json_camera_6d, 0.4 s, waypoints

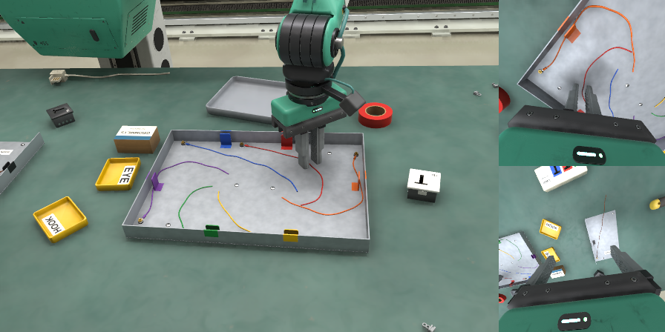R -426 -113 644, 8 78 61, -96 -9 25, 110. L 102 -13 779, 10 79 61, -89 34 -30, 14. Camera 490, -8 -79 -61
{"right": {"position": [-0.426, -0.113, 0.644], "rotation": [-0.250, 0.614, -0.749, -0.965, -0.091, 0.247], "gripper": 0.110}, "left": {"position": [0.102, -0.013, 0.779], "rotation": [0.438, 0.515, -0.737, -0.894, 0.336, -0.296], "gripper": 0.014}}

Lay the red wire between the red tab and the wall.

{"right": {"position": [-0.426, -0.112, 0.644], "rotation": [-0.250, 0.613, -0.749, -0.965, -0.091, 0.248], "gripper": 0.110}, "left": {"position": [0.103, -0.012, 0.780], "rotation": [0.438, 0.515, -0.737, -0.894, 0.337, -0.296], "gripper": 0.000}}
